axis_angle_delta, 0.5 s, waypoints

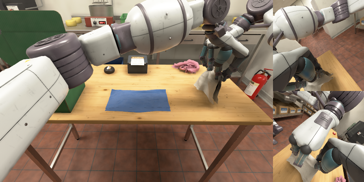R 801 -329 143, 1 1 -100, 1 100 1, 0, tips 22 45 154, 30 62 155, 5 60 153. L 714 -336 144, 1 0 -100, 0 100 0, 0, tips 18 -47 153, 30 -63 155, 5 -64 154. Base. Head 0 37. Camera 262 0 413, 80 0 -60, 0 -100 0

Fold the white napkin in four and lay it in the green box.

right position: -0.3 0.8 3.1; rotation: 0.36 0.89 0.27 0.1; thumb: 0.4 3.7 -1.6; index: -0.1 -2.4 -1.1; middle: 0.2 -0.8 -0.4
left position: -0.3 0.7 3.0; rotation: -0.08 0.93 0.35 0.1; thumb: 0.7 -3.6 -1.6; index: -0.2 2.4 -1.1; middle: 0.1 1.1 -0.6
